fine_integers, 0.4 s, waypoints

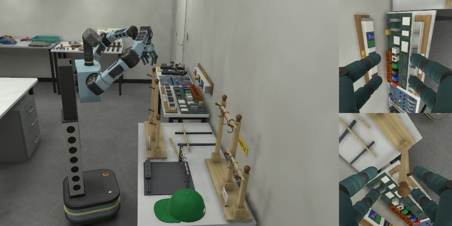R 467 -60 521, 15 -3 -99, -60 79 -11, 47, tips 19 -32 131, 19 31 131, -19 32 131, -19 -31 131. L 535 149 530, 63 -15 -76, -74 19 -65, 39, tips 19 27 131, 19 -28 131, -19 -28 131, -19 27 131. Base. Camera -102 -2004 1060, 32 85 -42, 94 -33 5
46682,-5983,52132,-9609,28497,-1078,4680,1857,-3156,13132,1857,3144,13109,-1857,3153,13136,-1857,-3134,13121,53493,14868,53013,-16033,20539,-7511,3861,1877,2723,13079,1857,-2758,13101,-1857,-2773,13088,-1857,2737,13105,0,0,0

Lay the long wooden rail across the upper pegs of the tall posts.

44084,-7740,51784,-16612,26189,-757,4686,1857,-3161,13128,1857,3153,13103,-1857,3189,13140,-1857,-3170,13125,53488,14880,53010,-16029,20539,-7493,3866,1881,2736,13082,1857,-2776,13102,-1857,-2755,13091,-1857,2756,13138,2,3,1
